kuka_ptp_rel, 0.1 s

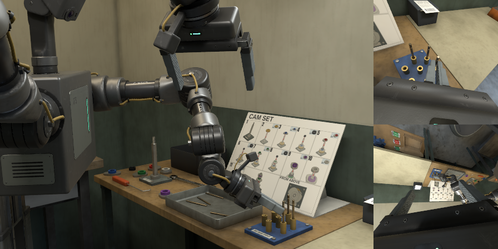R joints -3 131 15 94 -53 66 68, 445 -429 453, 21 53 -82, -93 37 0, 110. L joints 96 -8 -123 89 -56 -51 -1, 648 -38 80, 84 -10 -53, -12 -99 0, 5. Torso joints 725. Base. Camera 384 -1127 502, 2 99 -17, 100 -3 -3

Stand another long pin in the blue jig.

L: GRIP(14.6)
